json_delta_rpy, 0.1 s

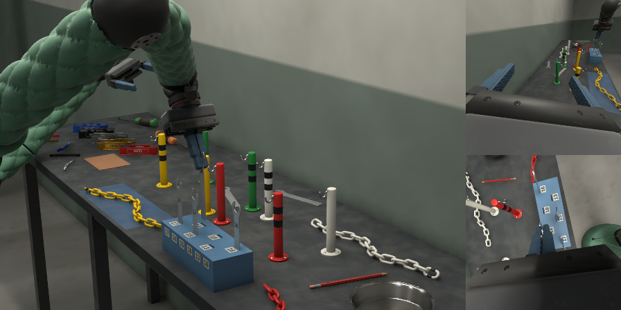R 469 -520 208, -19 -47 -86, -93 36 0, 2. L 897 91 254, 3 -100 -7, -96 -1 -29, 110. Camera -683 -1595 698, 73 62 -29, 64 -76 -2

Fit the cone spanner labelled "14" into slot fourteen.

{"right": {"position": {"x": 0.1, "y": -0.3, "z": -1.2}, "grip": 0.00}, "left": {"position": {"x": -0.2, "y": -0.7, "z": 0.2}}}
